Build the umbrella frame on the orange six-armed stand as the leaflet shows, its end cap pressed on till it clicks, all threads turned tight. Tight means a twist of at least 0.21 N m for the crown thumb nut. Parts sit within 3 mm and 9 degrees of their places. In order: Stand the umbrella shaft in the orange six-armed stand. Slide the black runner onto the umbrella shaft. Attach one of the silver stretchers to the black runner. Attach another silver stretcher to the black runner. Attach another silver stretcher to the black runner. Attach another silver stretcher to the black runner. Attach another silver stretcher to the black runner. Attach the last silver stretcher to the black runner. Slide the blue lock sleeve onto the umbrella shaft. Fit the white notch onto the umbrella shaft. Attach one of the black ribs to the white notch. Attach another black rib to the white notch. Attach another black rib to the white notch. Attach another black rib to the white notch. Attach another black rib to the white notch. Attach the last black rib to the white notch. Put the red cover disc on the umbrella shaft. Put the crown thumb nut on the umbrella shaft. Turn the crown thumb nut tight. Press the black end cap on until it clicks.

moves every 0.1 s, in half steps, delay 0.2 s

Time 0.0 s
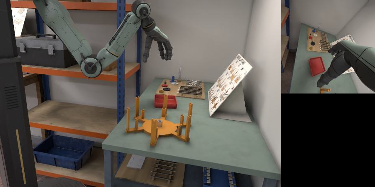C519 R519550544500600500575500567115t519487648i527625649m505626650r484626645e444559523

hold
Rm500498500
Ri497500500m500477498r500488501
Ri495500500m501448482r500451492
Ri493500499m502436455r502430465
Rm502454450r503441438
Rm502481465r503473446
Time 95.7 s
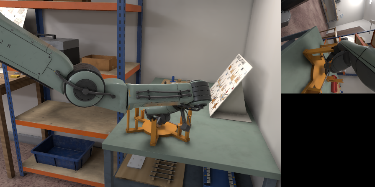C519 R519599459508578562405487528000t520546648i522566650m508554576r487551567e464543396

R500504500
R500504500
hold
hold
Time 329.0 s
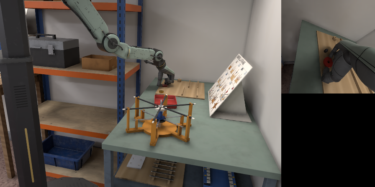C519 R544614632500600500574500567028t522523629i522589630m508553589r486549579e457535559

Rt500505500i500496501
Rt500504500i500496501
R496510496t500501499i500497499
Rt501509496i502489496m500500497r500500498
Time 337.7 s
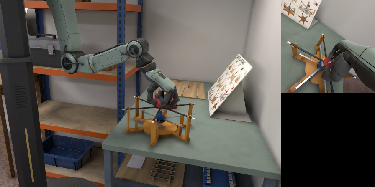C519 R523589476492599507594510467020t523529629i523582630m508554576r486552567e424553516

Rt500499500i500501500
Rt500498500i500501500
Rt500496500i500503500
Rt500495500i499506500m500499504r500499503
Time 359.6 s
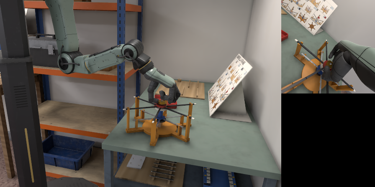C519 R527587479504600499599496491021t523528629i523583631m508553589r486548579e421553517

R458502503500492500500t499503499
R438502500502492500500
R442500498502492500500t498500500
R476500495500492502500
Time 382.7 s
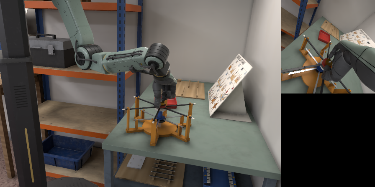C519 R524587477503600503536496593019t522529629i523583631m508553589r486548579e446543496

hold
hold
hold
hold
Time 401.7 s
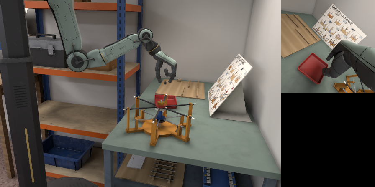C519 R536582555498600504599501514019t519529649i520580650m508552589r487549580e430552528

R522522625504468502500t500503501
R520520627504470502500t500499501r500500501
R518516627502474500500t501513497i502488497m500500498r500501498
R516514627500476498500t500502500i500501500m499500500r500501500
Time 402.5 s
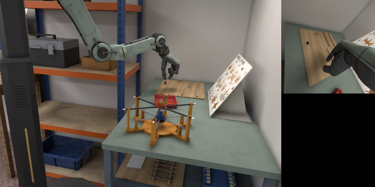C519 R545590606493600502584505553010t520535648i521576649m508552590r487549579e450543545

R503522612500486492500
R501526596500490492500
R500530572500494494500
R499530548500496496500
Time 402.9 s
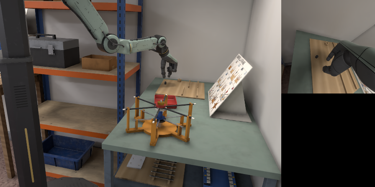C519 R546595636497600500576502565013t520534649i521579650m508552590r487549580e460532563

R499530524502498496500
R500524510
R502514502
hold
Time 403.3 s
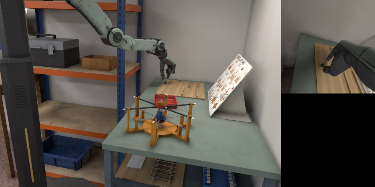C519 R546602645499600499574501567013t520534649i521579650m508552590r487549580e462527568

hold
hold
hold
hold
hold
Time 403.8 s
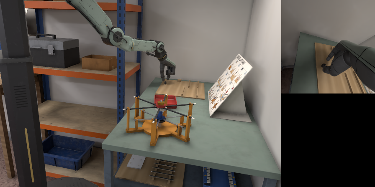C519 R546603645500600500575500567013t520534649i521579650m508552590r487549580e462527568

R498514500
R496526500
R496528500
R500522500
R500512498
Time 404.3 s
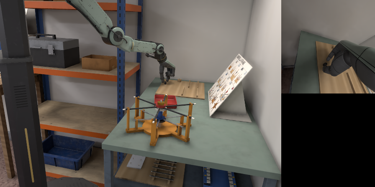C519 R546607645500600500575500567013t520534649i521579650m508552590r487549580e463527569

hold
R500500500
hold
hold
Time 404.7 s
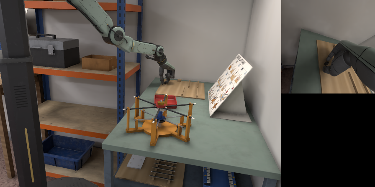C519 R546609645500600500575500567013t520534649i521579650m508552590r487549580e463526569

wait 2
R500500500t500505500i500498501
R500502500t500506500i500496501
Rt500506500i500495500
Rt500505500i501493500
Rt500505500i501493500
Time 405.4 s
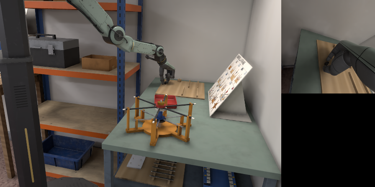C519 R546609645500600500575500567007t520538649i521577651m508552590r487549580e464525569

Rt500505500i501493500
Rt500503499i501495498
Rt501510497i502489496m500500497r500500497
R500498500t502517494i503483494m500499496r500500496
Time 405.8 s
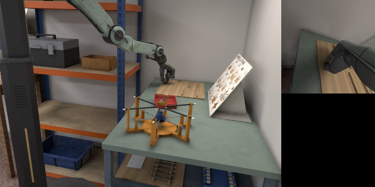C519 R546609645500600500575500567002t520541650i521572652m508552590r487549580e464525569

R500490500t501513496i502487496
R500480500t501508497i501492497m500500496r500500497
R500474500m500500496r500500497
R500472500m500500496r500500497
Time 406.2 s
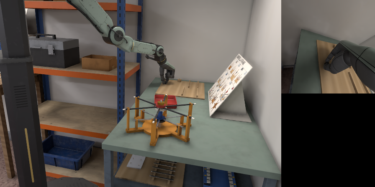C519 R546608645500600500575500567000t519543649i522571651m508552586r487549576e463527569

R500474500m500500496r500501497
R500480500m500500496r500501497
R500486500
R500494500t502508498m500501497r500501497
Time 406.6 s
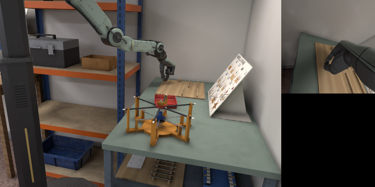C519 R546602645500600500575500567000t519542648i522571650m508552581r487549573e461528568

hold
hold
R503492478m500501498r500501498
R503484452500504502500
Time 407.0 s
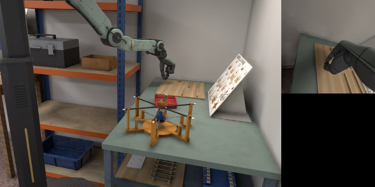C519 R546601645500600500575500567001t520542648i522571650m508553577r486550569e461528567

R502482422502508504500t502509498i501491498
R503480398502510504500t502511497i501489497
R502482382502512504500t502513496i501487496
R500482378502514504500t502514495i502486495
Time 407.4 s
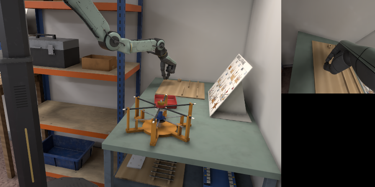C519 R546597633499600501577500564001t520542649i522571650m508554575r486551567e456537557

R496482376500518504500t502516495i503484495
R494482374500520504500t502517494i503482493
R490484372500522504500
R488484374498524504500
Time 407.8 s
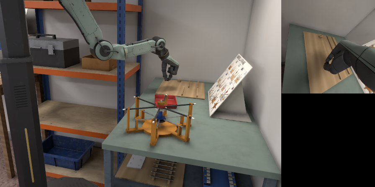C519 R545593606497600503584501554000t520543648i522571650m508554575r486551567e447545542

R484482375498526504500i503483494
R482480375498528502500
R478480375498530502500
R474480377496532502500
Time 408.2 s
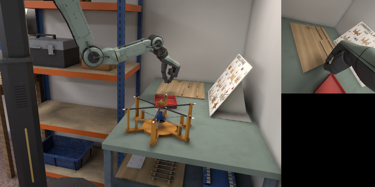C519 R542589578496600505593502537000t520543648i522570650m508554575r486551567e436550532

R472478377494536500500
R472474379494536500500
R472472379496536500500
R472472379494536500500
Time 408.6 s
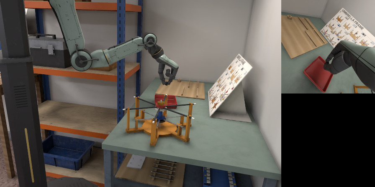C519 R536584551498600504599502512000t520543648i522570650m508554575r486551567e426553526

R472470379494536502500
R474468379494536500500
R478468379494534500500
R480470379496532502500
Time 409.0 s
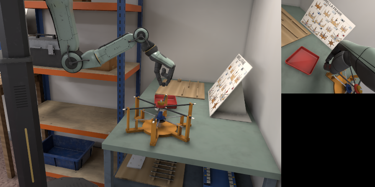C519 R530578527499600503599501488000t520543648i522570650m508554575r486551567e421554524

R484472379496528502500
R488478382496526500500
R493486392496522500500
R495496406496518500500
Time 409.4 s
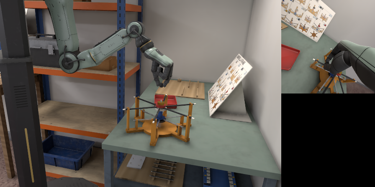C519 R524570498500600501593501463000t520543648i522570650m508554575r486551567e421554520

R498510428498512500500
R500522448498508500500
R499530470498506500500
R500530488
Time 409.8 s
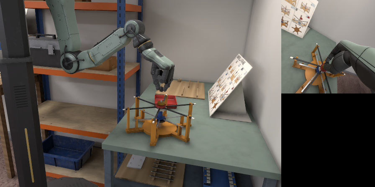C519 R523570481500600501588500453000t520543648i522570650m508554575r486551567e423553518

R500518496t503515495i502485495
R500506500t503509497i501491497r500501500
Rt503507498i501492498
hold
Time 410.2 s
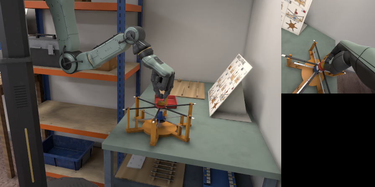C519 R523576476500600500587500451000t520543648i521571650m508554575r486551567e422553518

Rt501508498
hold
hold
hold
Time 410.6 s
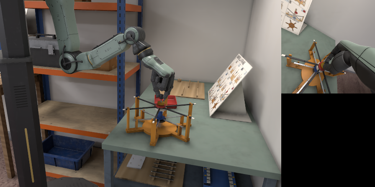C519 R523576476500600500587500451001t521542648i521571651m508554575r486552567e422553518

R500502500
R500504500500500498500
R500506500
R498508500
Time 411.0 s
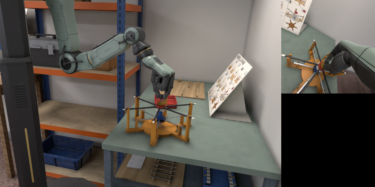C519 R523576476501600500587499451001t521542648i521571651m508554575r486552567e421554518

R498508500
R500508500
hold
hold
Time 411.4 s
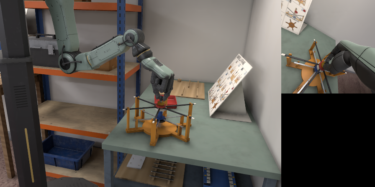C519 R523578476501600500587499451001t521542648i521571651m508554575r486552567e420554519

hold
R500504500
R500506500
R500506500
R500506500
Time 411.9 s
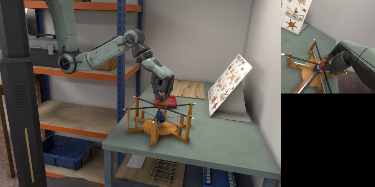C519 R523579476501600500587499451001t521542648i521571651m508554575r486552567e420554519

R498508500t500509498i502491497
R498510500500500500500t500511497i502489496
R500512500t500513496i502487496
R500512500t501514495i502486495
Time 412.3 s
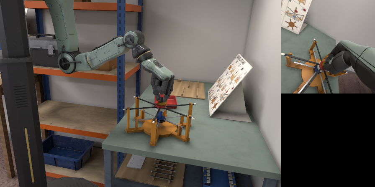C519 R523579476502600500587498451001t521542649i522570650m508554575r486552567e420554519

Rt501516495i502484495
Rt502517494i503482493
Ri503483494
hold
R502500500500500500500
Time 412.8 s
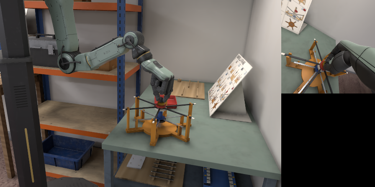C519 R523580476502600500587498451000t520543648i521570650m508554575r486552567e420554519

hold
hold
hold
hold
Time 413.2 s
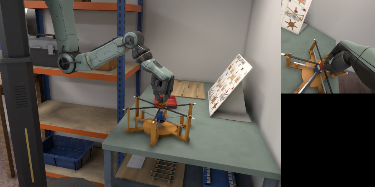C519 R523580476502600500587498451000t520543648i522570650m508554575r486552567e420554519

R500500500
hold
hold
hold
Rt501513496i501487496
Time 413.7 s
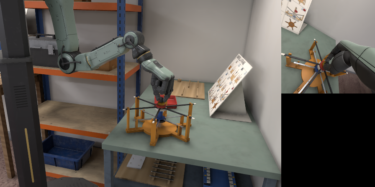C519 R523579476502600500587498451000t521543648i522570650m508554575r486552567e420554519

Rt500504499i500496499
Rt500499500i501500500
Ri501500500
Rt500499500i500501500
hold
Rt500498500i499503500
Rt500493500i499508499m500498503r500498503
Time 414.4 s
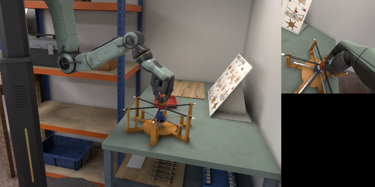C519 R523579476502600500587498451004t520540649i522572651m508554575r486552567e420554519

Rt500490500i499508499m500499505r500497507
Rt500493500i499506500m500499509r500497508
Rt500498500m500500510r500498508
Rm500500506
Rr500500503
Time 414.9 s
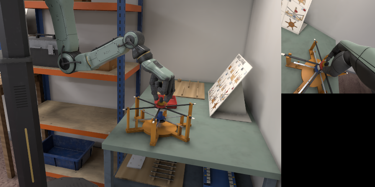C519 R523580476502600500587498451016t520531649i521580650m508552581r487549574e420554519

Rm500500503r500500502
hold
hold
R498482500
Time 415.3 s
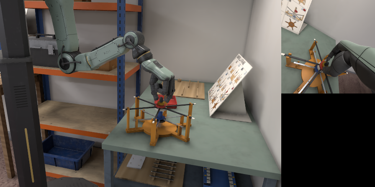C519 R523580476502600500587498451016t520532649i521581650m508552588r487548579e420554519

R496464502
R494446502500500502500
R490436504
R480442509
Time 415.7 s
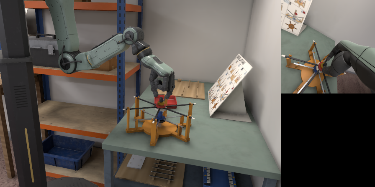C519 R522572477502600500587498451016t520532649i521581650m508552590r487548580e422553518

R464456513
R445468516
R433474518
R435476516
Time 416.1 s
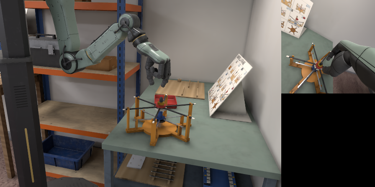C519 R515562479502600499587498451016t520532649i521581650m508552590r487548580e420554519

R448474510
R462480507
R474490505
R488496504
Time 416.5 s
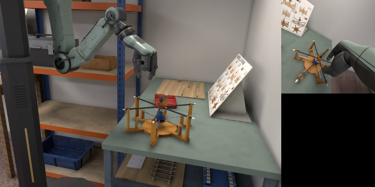C519 R504557482502600499587498451016t520532649i521581650m508552590r487548580e414554521

hold
hold
hold
hold
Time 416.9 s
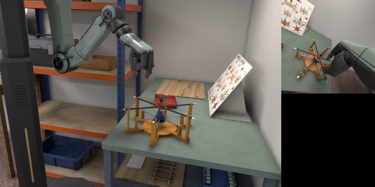C519 R501556483501600500587499451016t520532649i521581650m508552590r487548580e412554522

hold
hold
hold
hold
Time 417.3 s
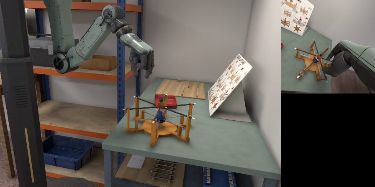C519 R501556483501600500587499451016t520532649i521581650m508552590r487548580e413554522

hold
hold
hold
hold
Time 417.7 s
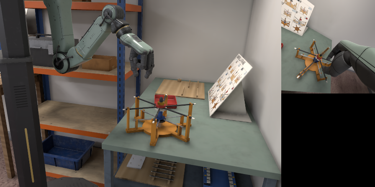C519 R501556483501600500587499451016t520532649i521581650m508552590r487548580e413554522

done
